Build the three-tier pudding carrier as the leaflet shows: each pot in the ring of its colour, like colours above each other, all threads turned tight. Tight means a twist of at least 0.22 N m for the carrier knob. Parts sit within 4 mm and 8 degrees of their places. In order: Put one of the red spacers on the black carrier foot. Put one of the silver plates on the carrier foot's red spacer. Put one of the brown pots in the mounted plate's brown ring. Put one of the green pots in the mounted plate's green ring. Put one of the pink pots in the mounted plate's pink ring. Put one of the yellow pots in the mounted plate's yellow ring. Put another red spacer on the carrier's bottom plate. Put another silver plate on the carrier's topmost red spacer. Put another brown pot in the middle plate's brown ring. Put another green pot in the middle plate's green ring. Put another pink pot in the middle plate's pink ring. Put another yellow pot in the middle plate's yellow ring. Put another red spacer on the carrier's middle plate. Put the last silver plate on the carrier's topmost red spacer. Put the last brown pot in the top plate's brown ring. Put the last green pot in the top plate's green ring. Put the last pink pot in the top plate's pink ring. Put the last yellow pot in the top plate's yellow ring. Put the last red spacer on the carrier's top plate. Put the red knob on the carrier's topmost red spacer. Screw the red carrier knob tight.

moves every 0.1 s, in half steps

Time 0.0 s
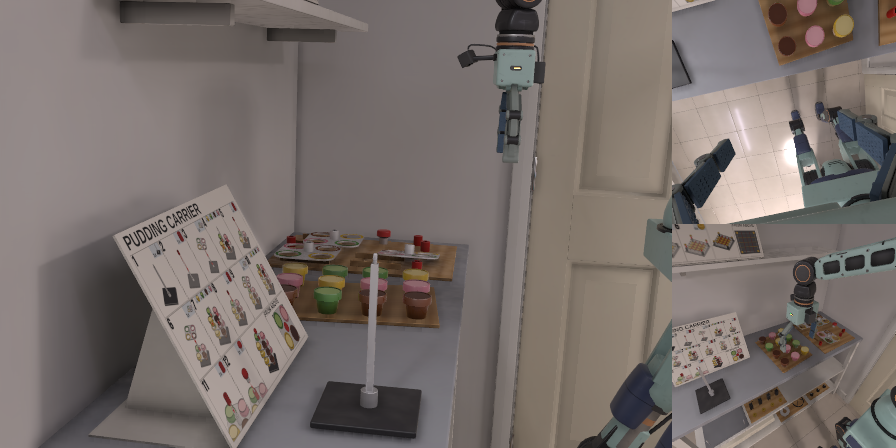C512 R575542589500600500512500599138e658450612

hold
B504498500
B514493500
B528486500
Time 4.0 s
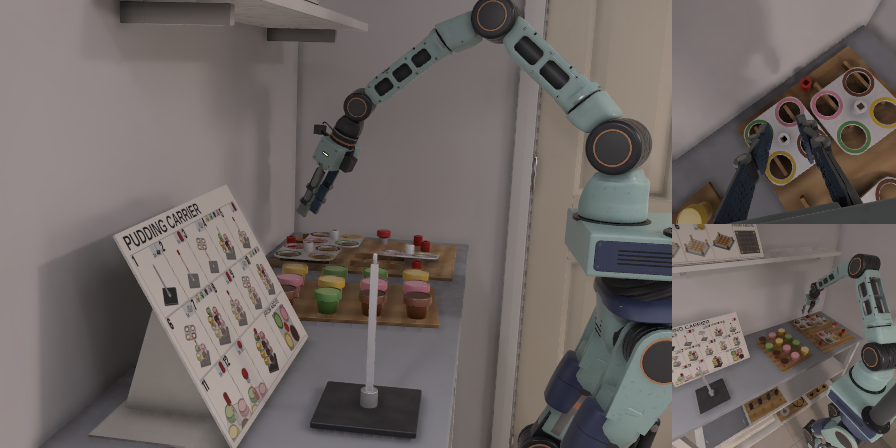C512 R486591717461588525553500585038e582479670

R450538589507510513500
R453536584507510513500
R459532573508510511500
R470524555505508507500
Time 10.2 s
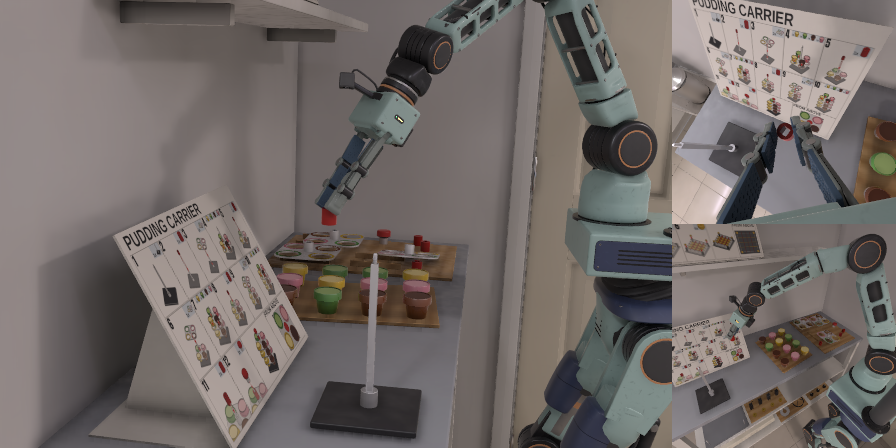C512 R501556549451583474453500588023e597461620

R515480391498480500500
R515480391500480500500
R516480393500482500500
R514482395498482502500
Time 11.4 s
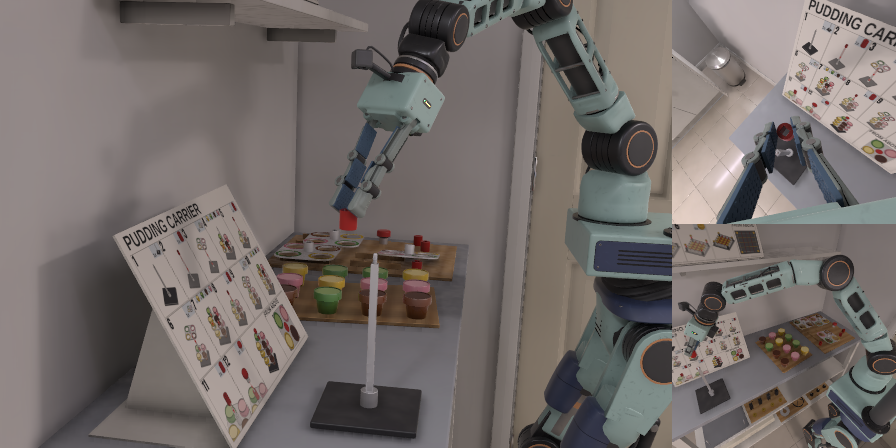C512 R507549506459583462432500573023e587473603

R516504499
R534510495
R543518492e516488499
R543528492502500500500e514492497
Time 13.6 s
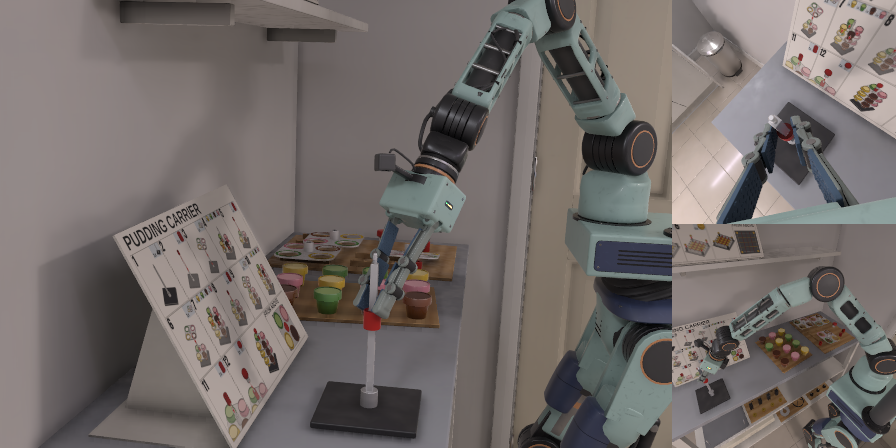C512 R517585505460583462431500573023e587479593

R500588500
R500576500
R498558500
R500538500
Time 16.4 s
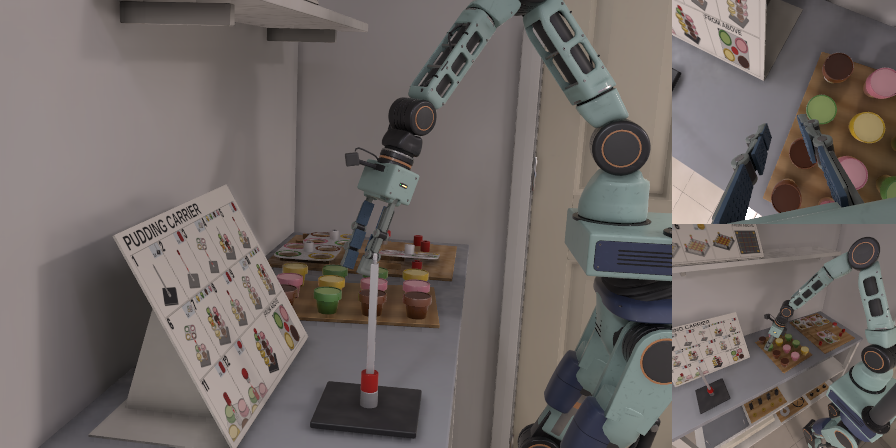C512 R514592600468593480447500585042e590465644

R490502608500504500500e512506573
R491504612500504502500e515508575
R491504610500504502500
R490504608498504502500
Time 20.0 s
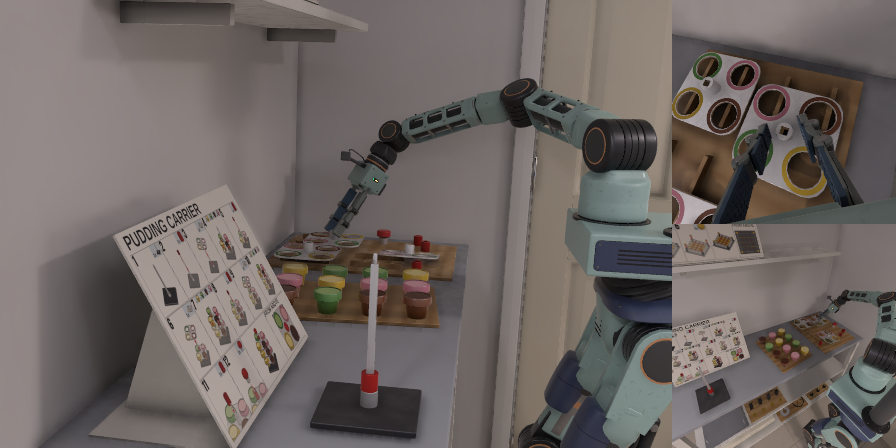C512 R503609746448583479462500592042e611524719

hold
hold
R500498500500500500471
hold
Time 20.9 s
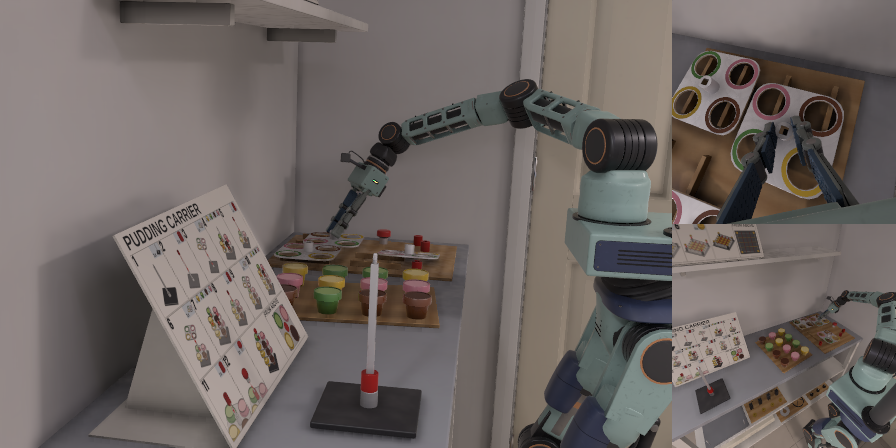C512 R503610746448583479462500592023e611524719

R500478500
R499456496
R499428484502504500500
R496408468502508500500
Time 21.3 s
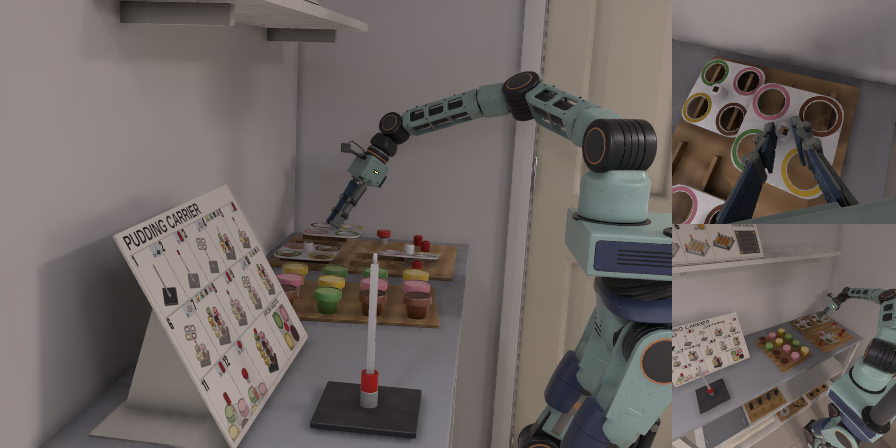C512 R502601745448583480463499593023e612517718

R496408446502510498500
R492424426499514496500
R488444409499518494500
R489462400501520494500
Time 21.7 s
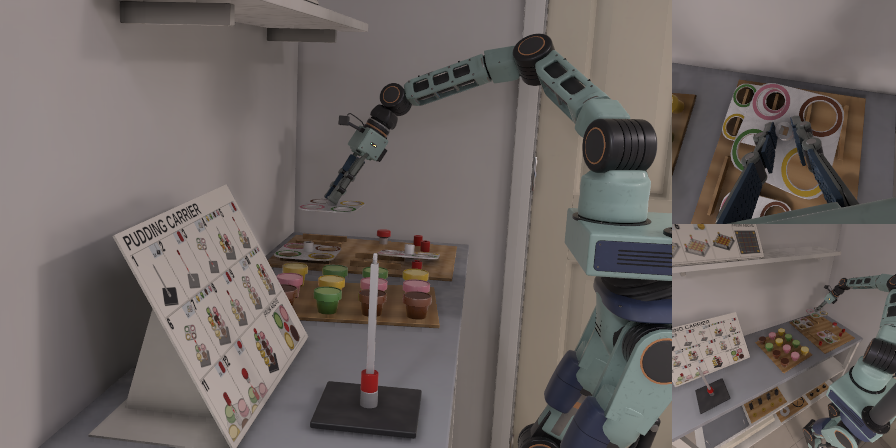C512 R501584730449585487474499597023e614496710

R488476394501520494500
R487484390501522494500
R487486390499522494500
R489484392499522494500e467438413
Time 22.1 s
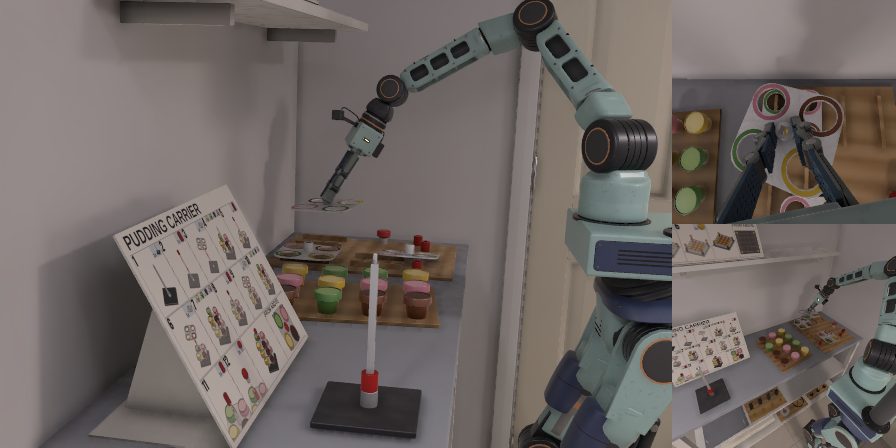C512 R498580706450587496491499600023e609478693

R493484391499524494500e466442407
R495484391499524494500e469448402
R497484393499524494500e474454399
R501482390499524494500e480462398
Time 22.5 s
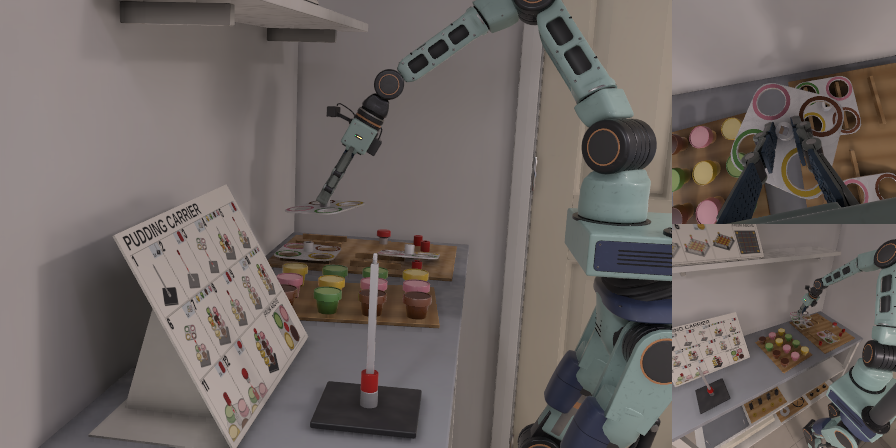C512 R497577683454589504509500600023e602466671

R505480391499524496500e487466401
R507482391500524498500e494472405
R510482392500524498500e500478414
R514480391500526498500e503484422
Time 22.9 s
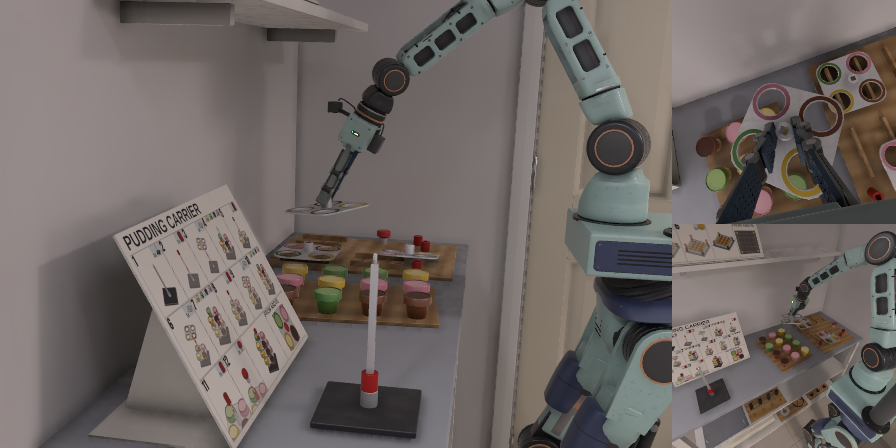C512 R498573659458590512527500596023e600459651

R518478393500526500500
R520480392500526500500
R524480393498526500500
R526478395498526502500
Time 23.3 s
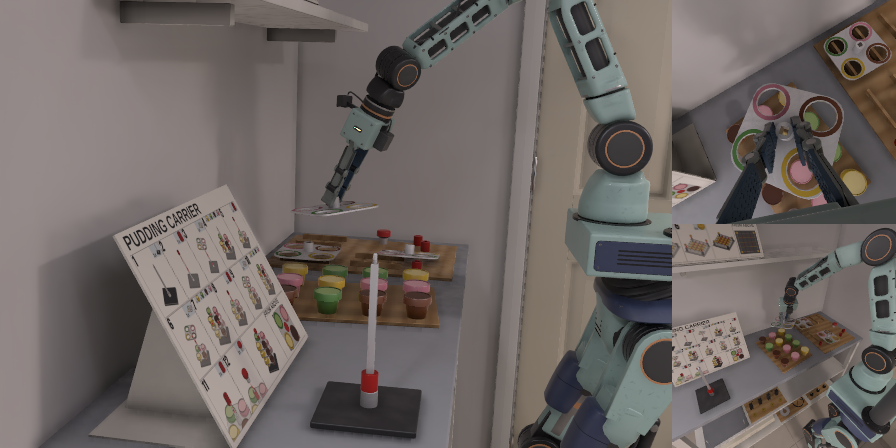C512 R502568635461590521546500589023e602457636

R529476399500526502500
R533478398500526502500
R537478397501526504500
R539478399503526504500
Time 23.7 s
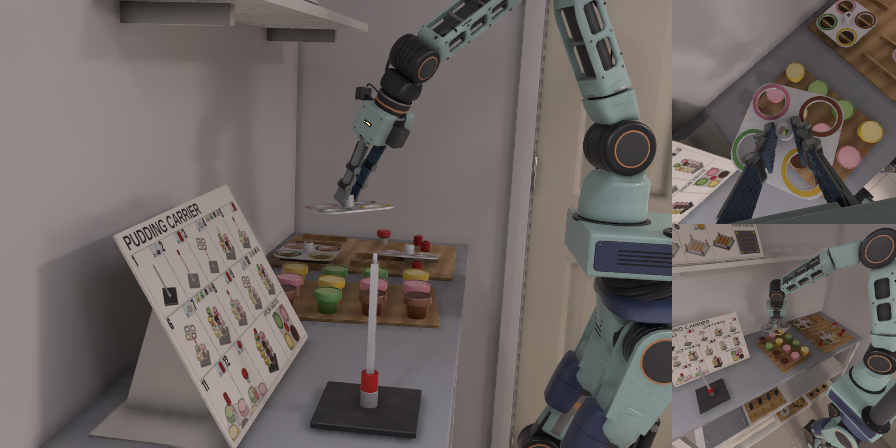C512 R510563613464589529563500578023e604457626

R542476402503526504500
R544476402503526504500
R548476403503526504500
R549476405503526504500
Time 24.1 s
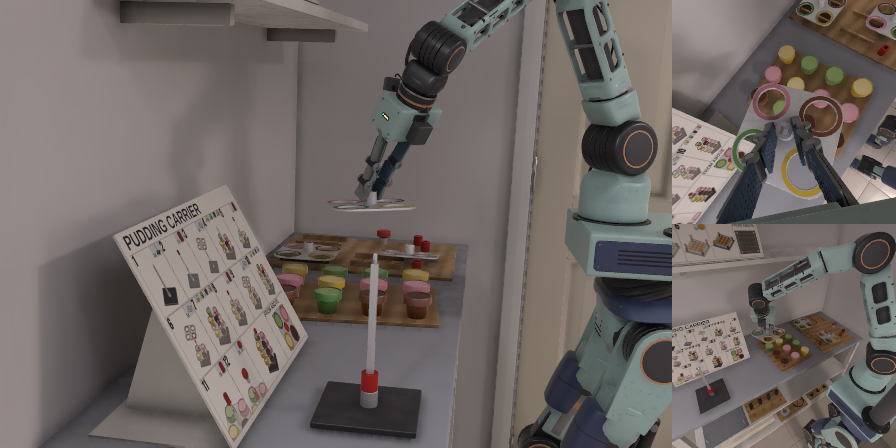C512 R519558591468587538577500564023e602459616

R549476407505526503500
R550476409505526503500
R548478413505524503500e481530447
R543480426505520503500
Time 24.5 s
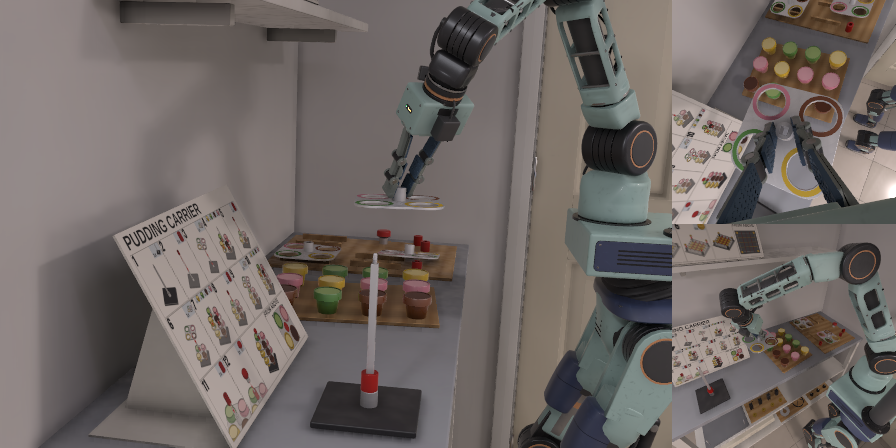C512 R530553571474584548588500547023e599465604

R530486447504514501500
R520492466502510502500
R509496484
hold
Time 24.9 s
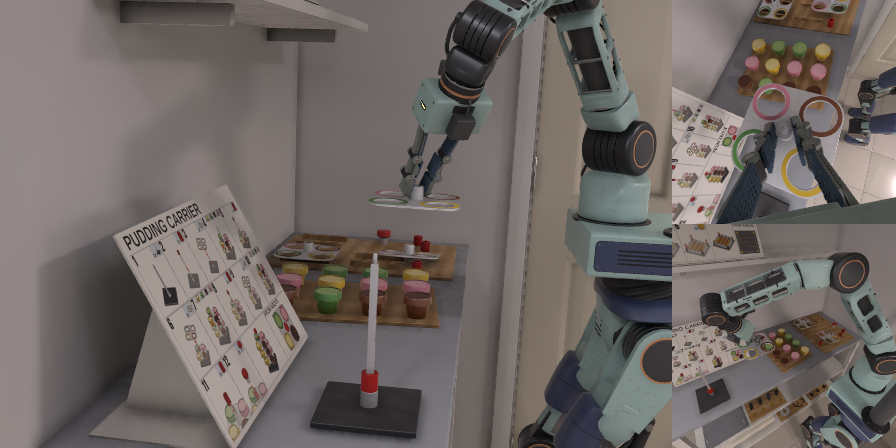C512 R535550562477583551592500540023e598469597

hold
hold
hold
B500503500
B500509500
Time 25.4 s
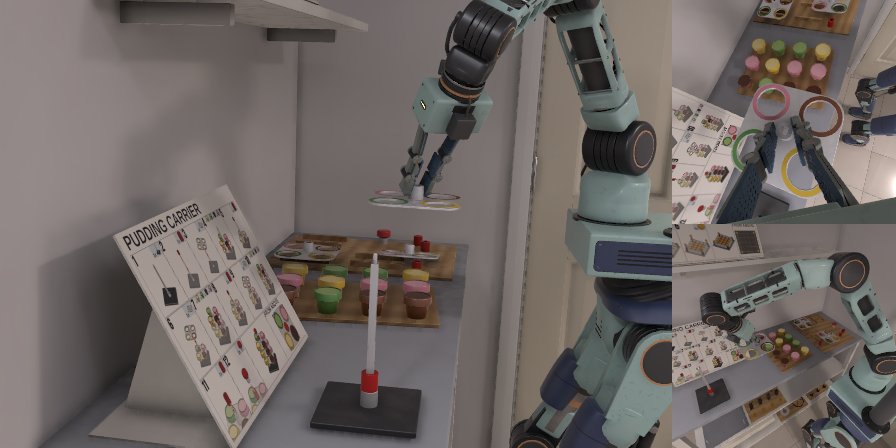C512 R535550562477583551592500540023e598469597

B500515500
B501519500
B501524500
B501528500
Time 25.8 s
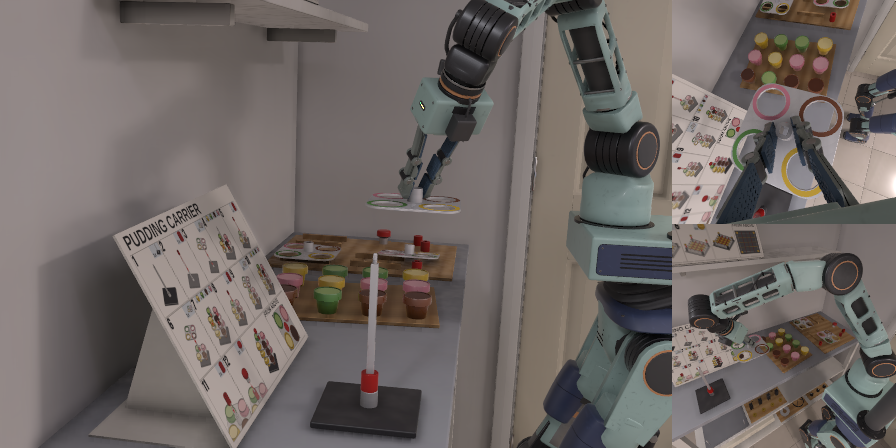C512 R534550554477583551592500540023e597468589

B502532500
B502534499
B502535499
B501536500
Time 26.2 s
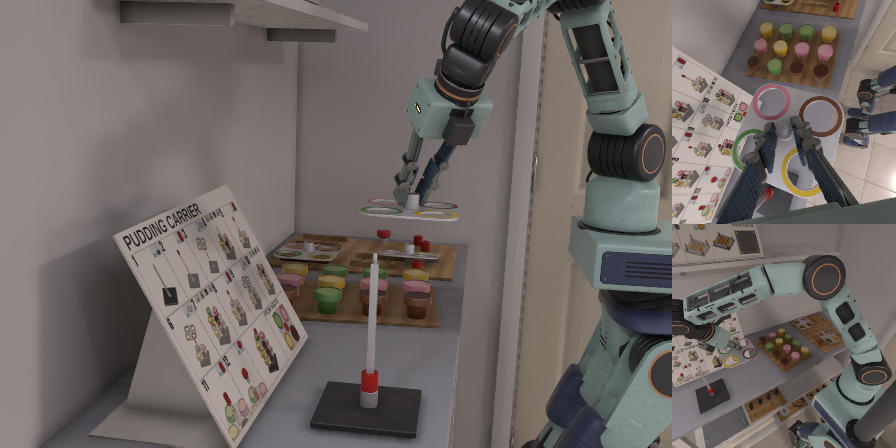C512 R531550540477583551592500540023e594469574

B501535500
B502532500
B502530500
B501527500
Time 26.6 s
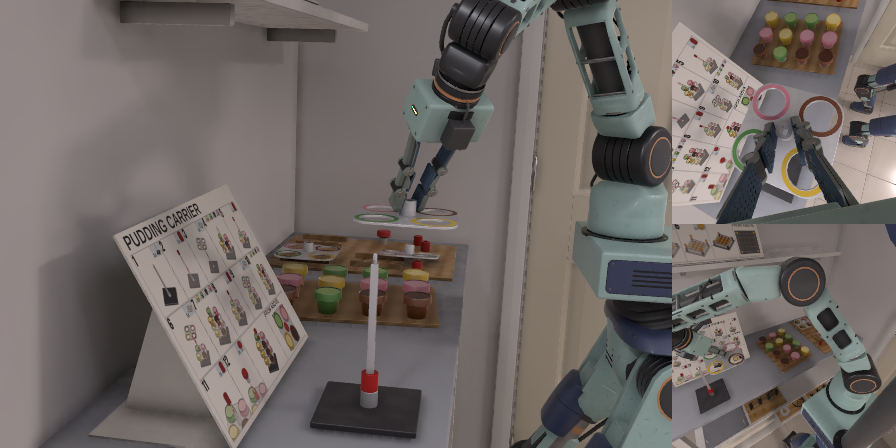C512 R528550525477583551592500540023e592469560

B501522500
B501517500
B501512500
B500506500
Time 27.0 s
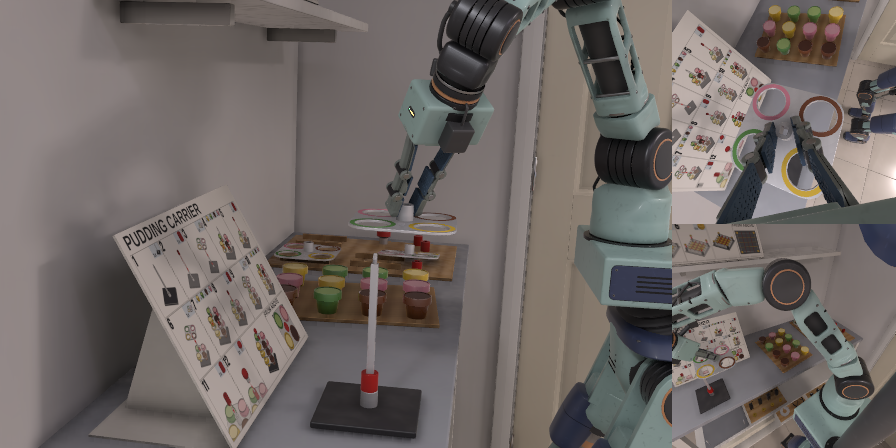C512 R527550517477583551592500540023e590469552

hold
hold
hold
hold
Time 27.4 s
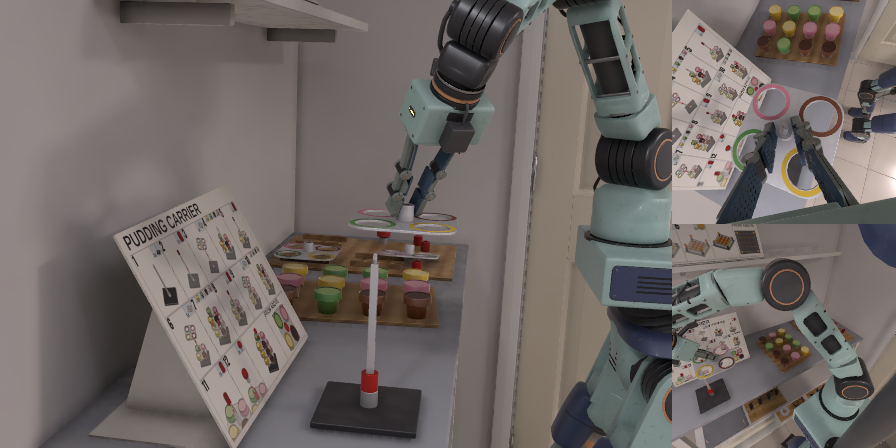C512 R527550517477583551592500540023e590468552

R491500485
R478502472
R464508452
R456510441
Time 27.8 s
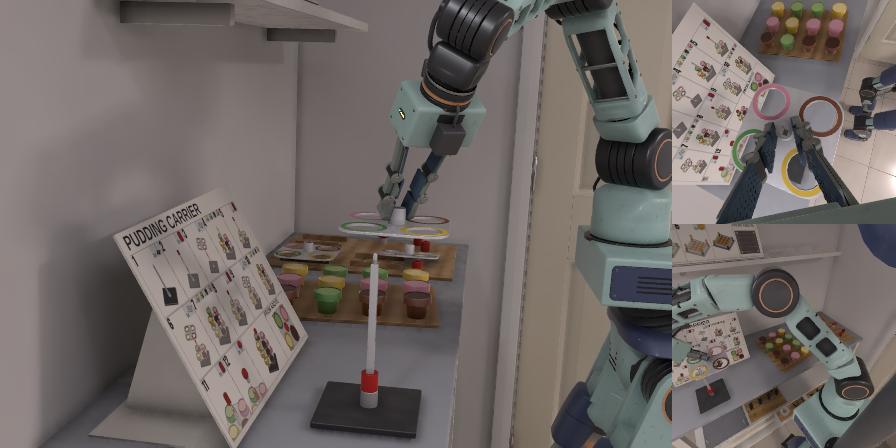C512 R523551511478583551592500540023e586474547

R463522448498498500500
R477532466
R489534486
R497532494
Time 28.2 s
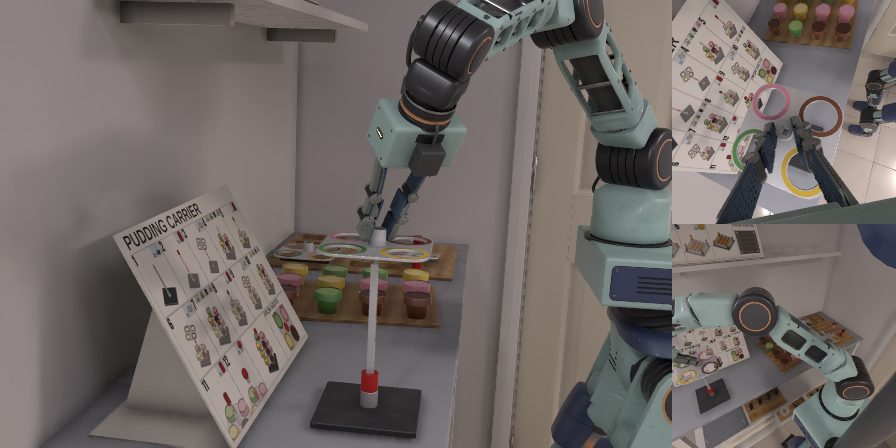C512 R517557503478583551591500540023e582484539

R500528500
R500522500
R500516500
R500514500
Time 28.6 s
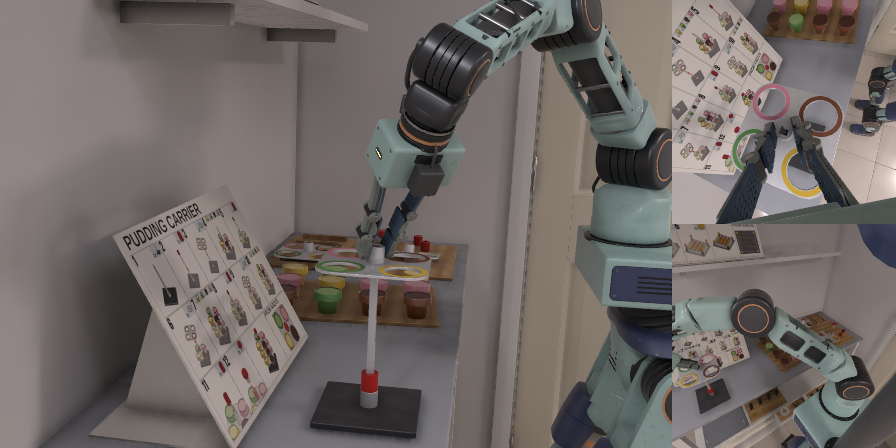C512 R517562503477583550591500541023e581485539

hold
hold
hold
hold
R500514500
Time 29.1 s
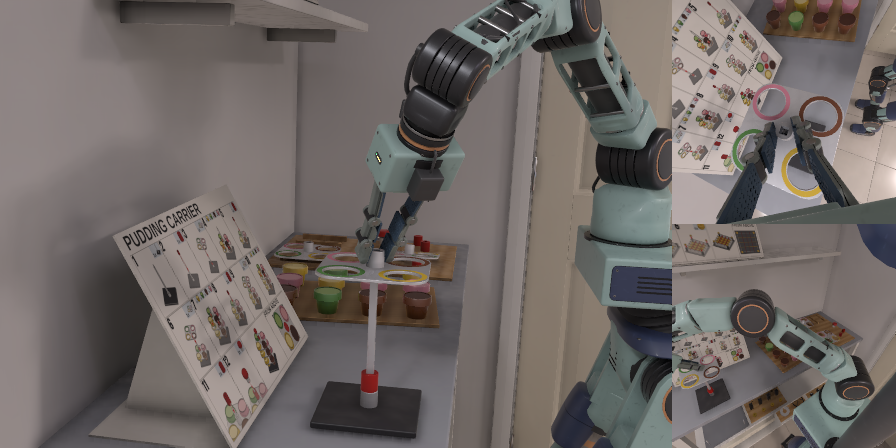C512 R517564503477583550591500541023e581485539

R500534500
R500556500
R500572500
R500580500
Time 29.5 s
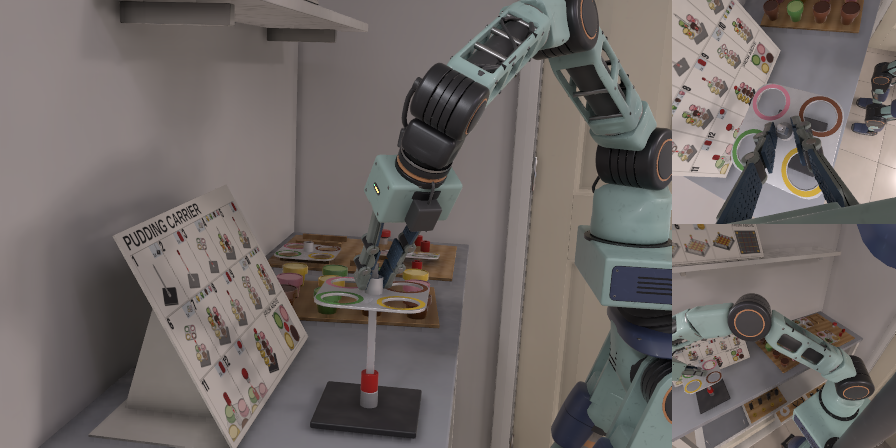C512 R517575503477583550591500541023e579488537

R500582500e480534490
R500580500
R500576500
R500558500
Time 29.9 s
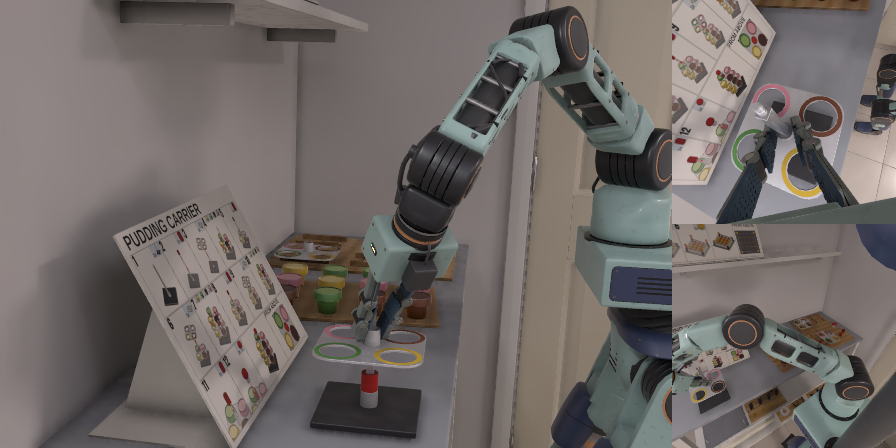C512 R517593503477583551591500540023e576496534

R500542500
R500526500
R500518500500500500518
R500510500
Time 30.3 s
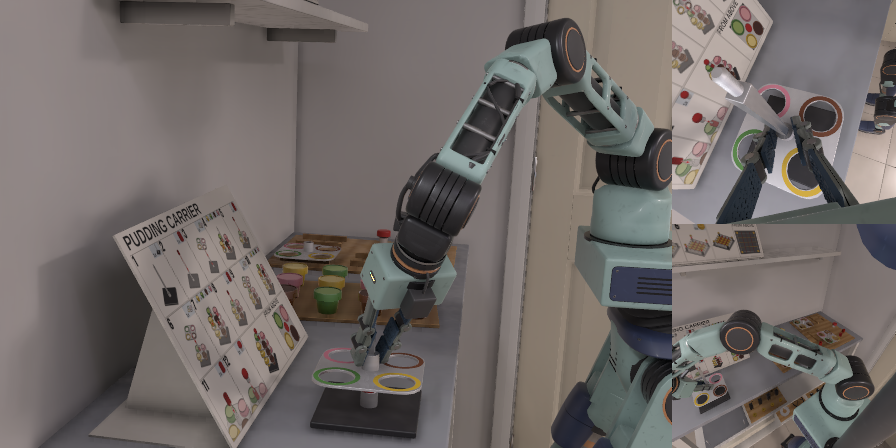C512 R517600503477583551591500541027e575499533

hold
hold
R500496500
R500480500
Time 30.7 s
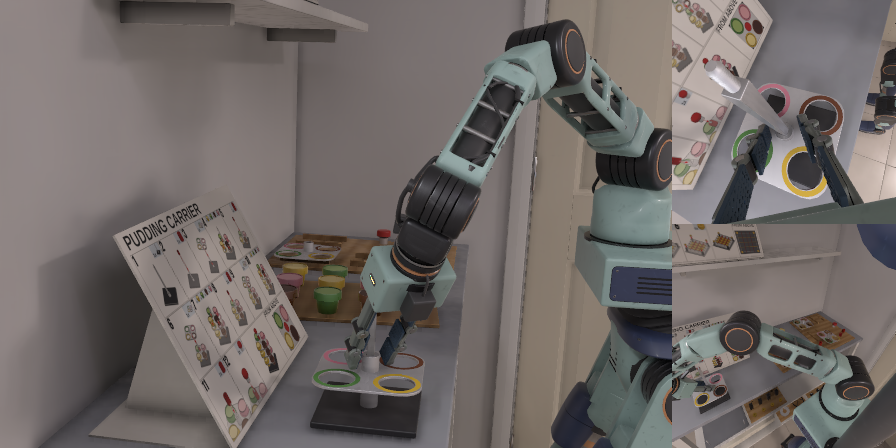C512 R517600503477583551591500541042e575499532

R500458500
R500430500
R500408502
R500396508500498500500
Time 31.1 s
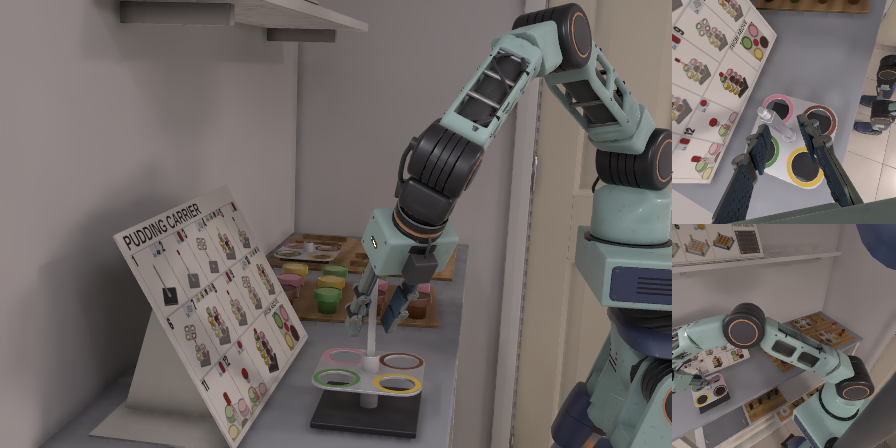C512 R516586503477583550591501541042e577492535

R495398517500496498526e513448536
R487406535498492498500e510442551
R478420555495486497500
R474440574495480495500
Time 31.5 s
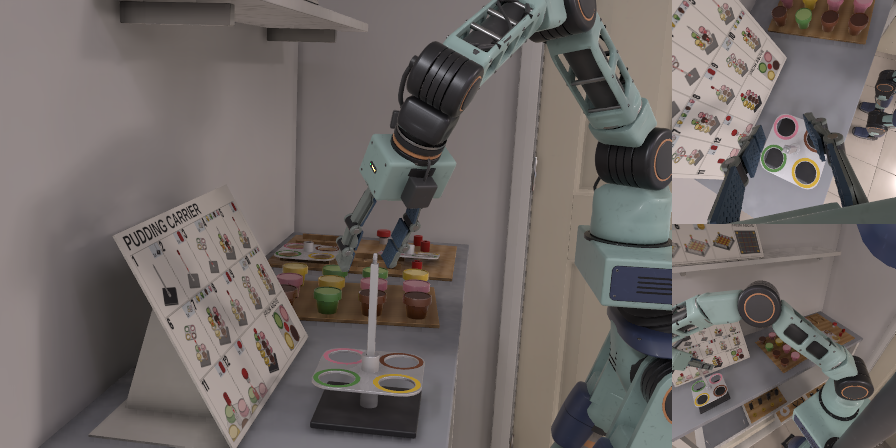C512 R514565510475585546588501547065e581479546

R469466590493476495500
R464492597493474495500
R466508596493474493500
R466520594495474493500
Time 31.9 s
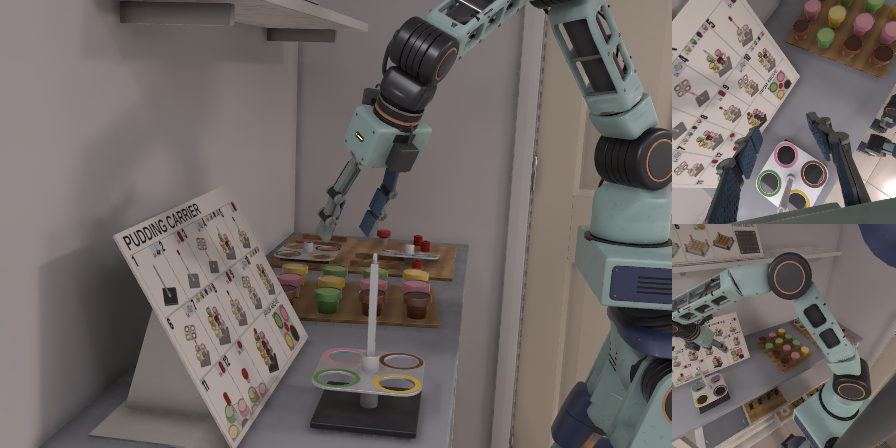C512 R507562531470588536577500563068e585467564

R464524597495474493500
R464526595493474493500
R465526594493474493500
R466526596495472493500
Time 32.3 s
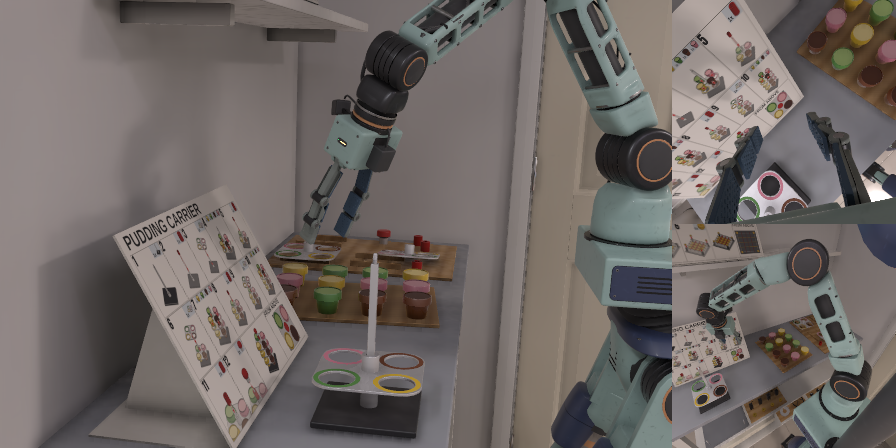C512 R499568552469592525563500578068e586462577

R466526596496472493500
R466528596496474491500e484506562
R466528596496474491500e479512567
R464526597496474491500
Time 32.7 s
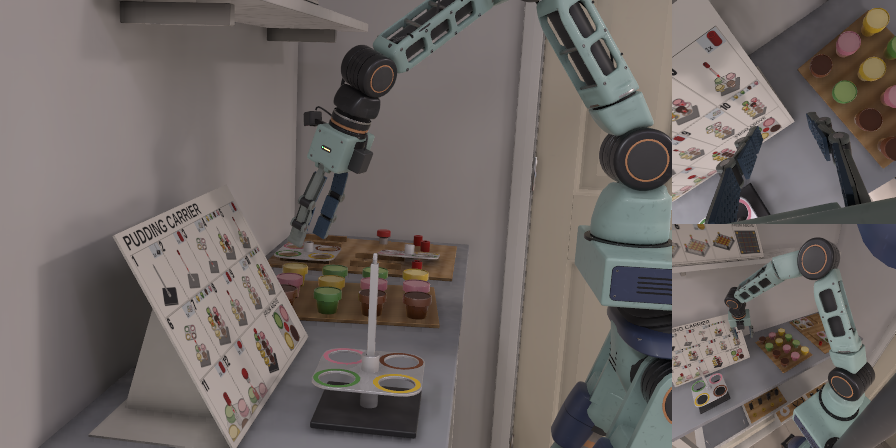C512 R492574573471594515546500589068e583463590

R466528596496474491500
R467532592496474493500
R469536592496474493500
R469546592498476492500
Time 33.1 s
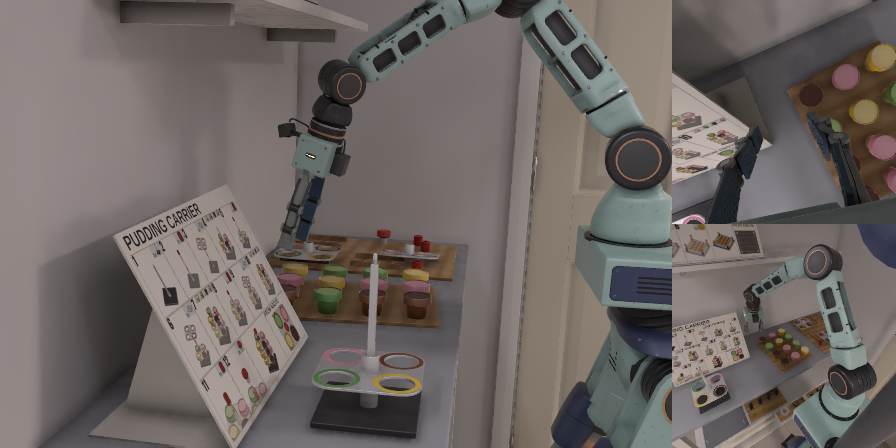C512 R484581594475597507527500596068e577470605

R471554583498478492500
R476562566499482494500
R483564546499486496500e469548541
R490554524e478534525
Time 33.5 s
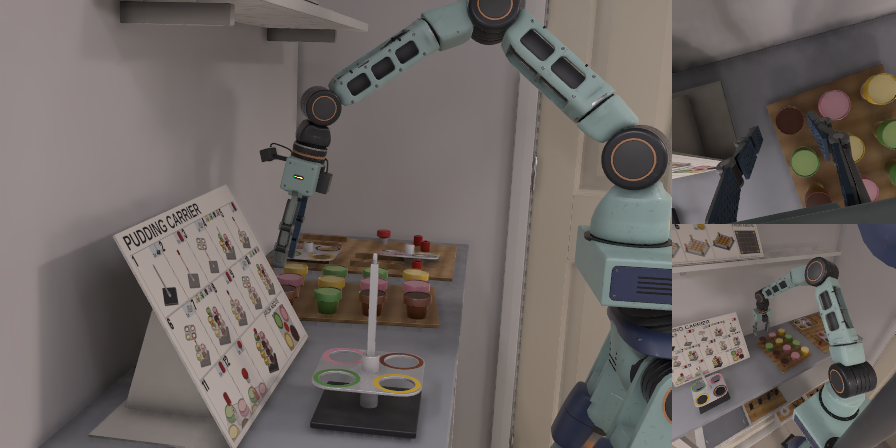C512 R479594609480598502513501599068e569481617

R496536509e487518509
R500516500
hold
R500500500
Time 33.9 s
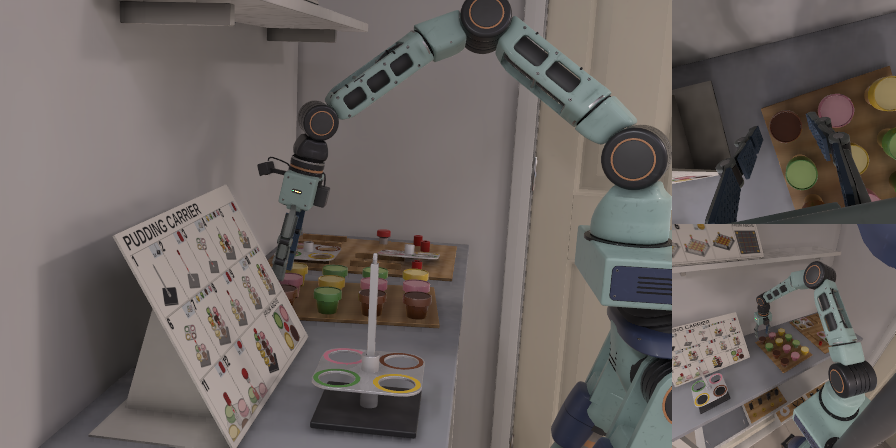C512 R479599610479598502513500599068e567483618

hold
R500502500
R502510500
R502522498
R502532498
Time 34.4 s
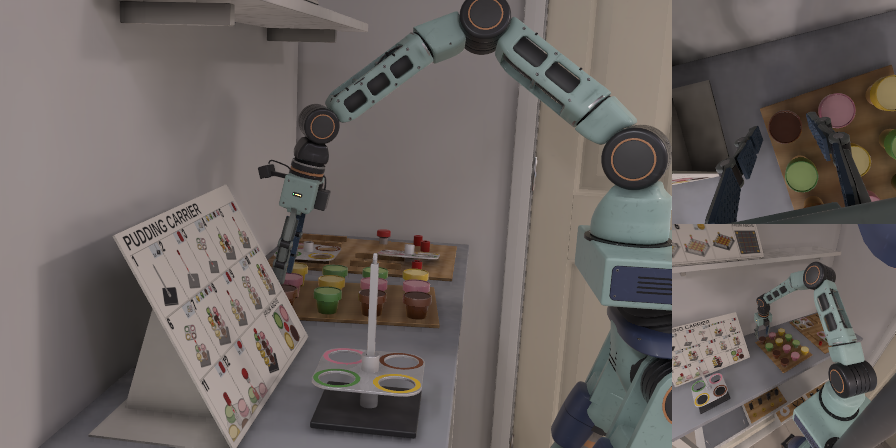C512 R479601610479598502513500599068e566484618

R502536500
R500530502
R500518500
R500508500
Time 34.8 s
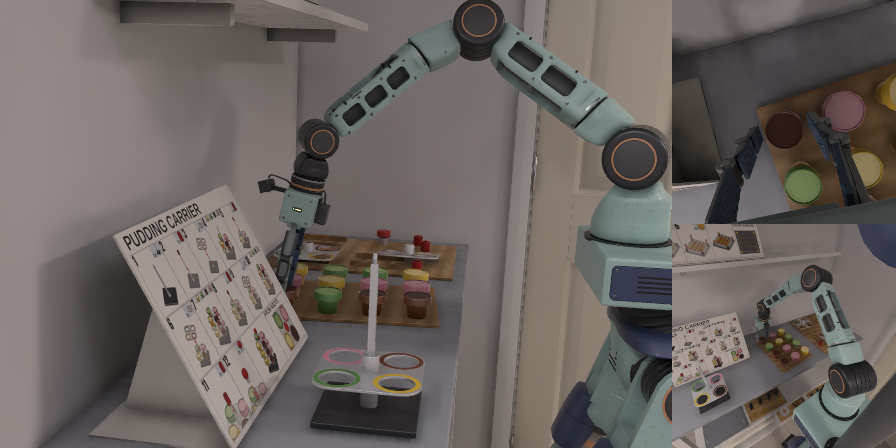C512 R479608610479598502513500599068e564487618

R500502500
R500500500
R500500500500498500478
hold
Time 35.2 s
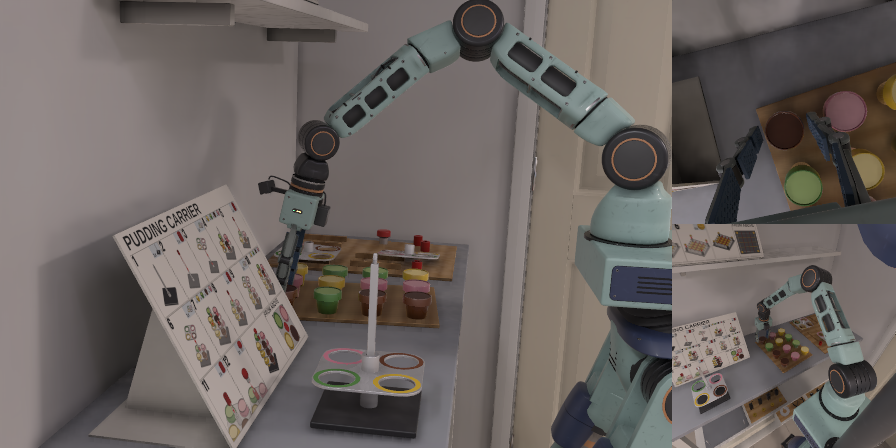C512 R479608610479598502512500599065e564487618

hold
hold
hold
hold
R502490498500500500490
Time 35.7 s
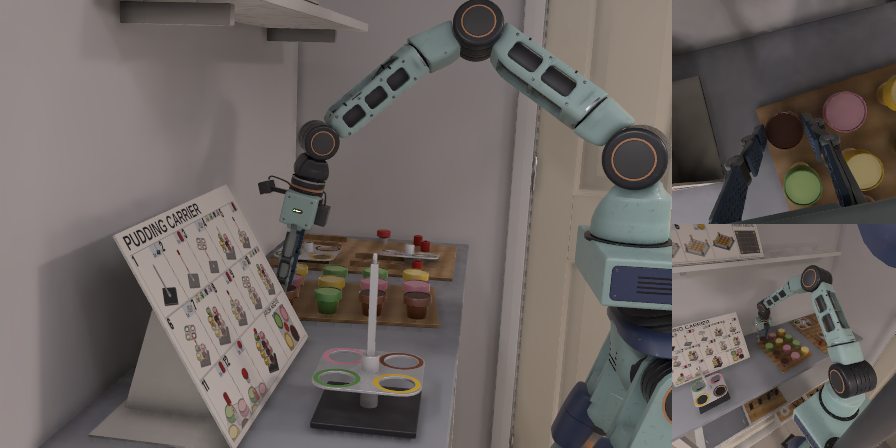C512 R479608610479598502512500599053e564487618

R504474497
R514454487500496500500
R531438470500492500500
R550444452500488500500
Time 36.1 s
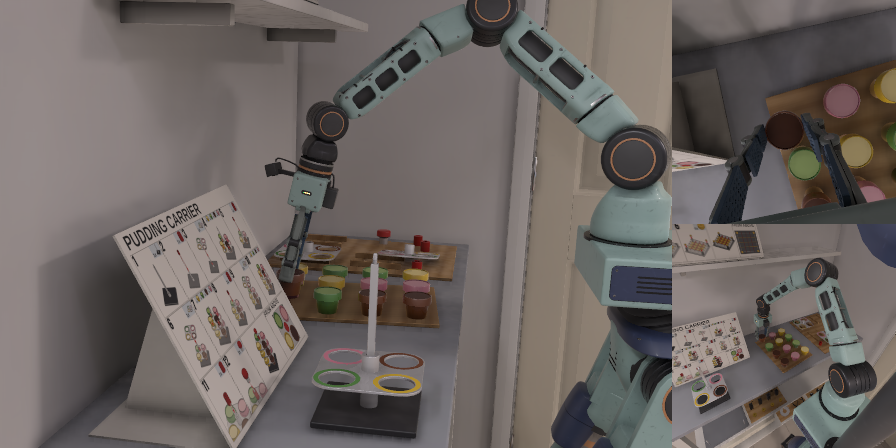C512 R484597605478598502508500600053e569480616

R565462436500482500500
R568480430502480498500
R569490423500480498500e533466479
R563496418500478498500e527472480
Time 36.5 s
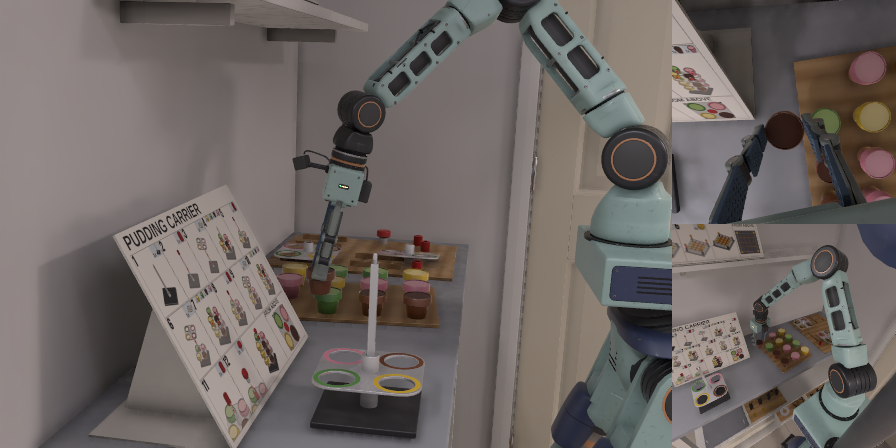C512 R499593589478598499493500600053e578470611

R559496417500478498500e520478476
R552496410500480498500
R547496407500480498500
R543496406500480498500
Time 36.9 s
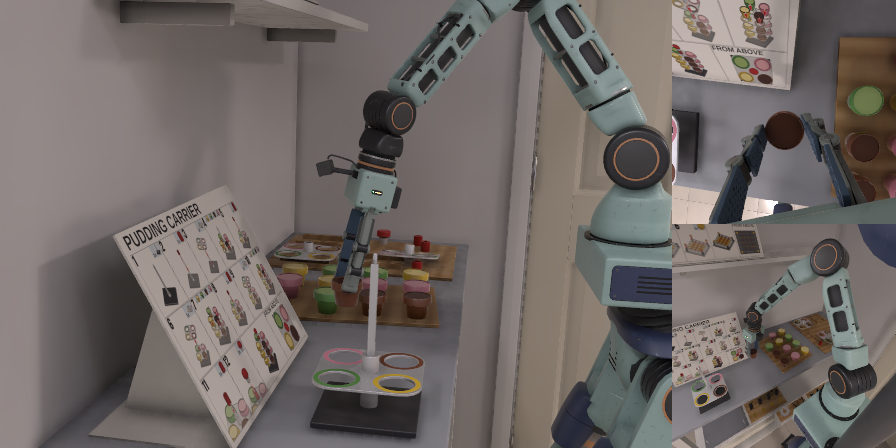C512 R510592569480598496477499597053e582465604

R538496405500480500500
R536494403500478500500
R534496404500478498500
R530496404498480498500
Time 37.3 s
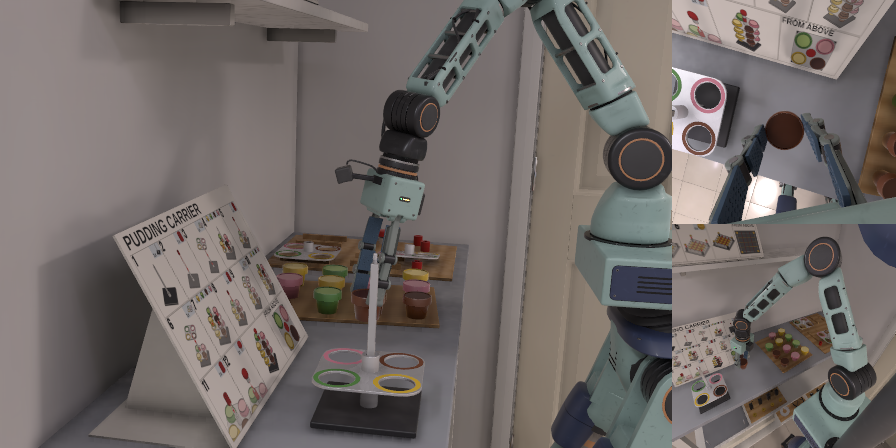C512 R518591548481598493462499592053e582464596

R530496402498480500500e490506469
R530494402500480500500e488508468
R531494400498480500500e487510464
R528496405498482500500
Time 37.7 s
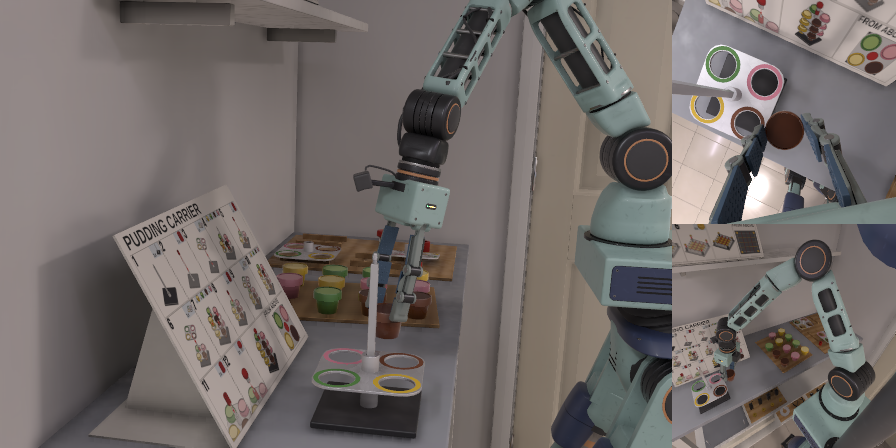C512 R524590526482598489448500586053e580465588

R526496415498482500500
R519496433500486500500
R514496455500490500500
R508498476
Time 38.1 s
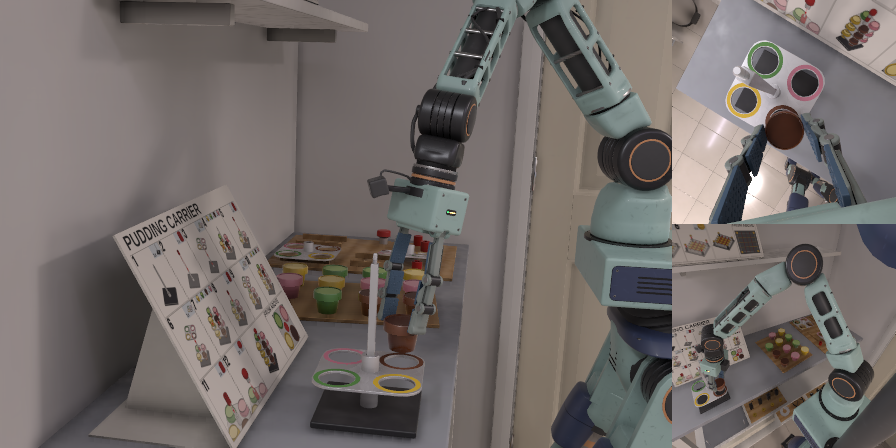C512 R528590513483598488440499580053e578467581

R505500493498498500500
hold
R500498500
hold
